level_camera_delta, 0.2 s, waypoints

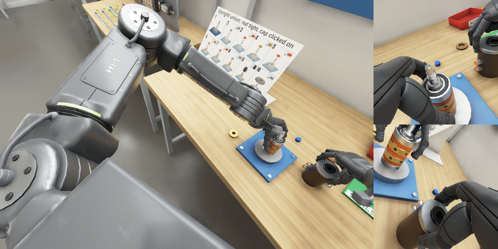R 404 455 171, 0 99 11, 4 -11 99, 49, tips 13 9 105, 20 71 105, 5 71 105, -8 34 48, -18 35 43. L 281 449 263, 24 91 -35, -83 0 -56, 58, tips 13 -4 104, 20 -74 105, 5 -74 105, -9 -34 52, -18 -33 48. Base. Camera 528, 0 80 60, 100 0 0

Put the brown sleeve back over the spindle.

R500502500500500501486t503539489i498480496m500480495r500500500l500499500 L500445501501500500495t500496500i500501500m500501500r500500503l501500501 B500500500
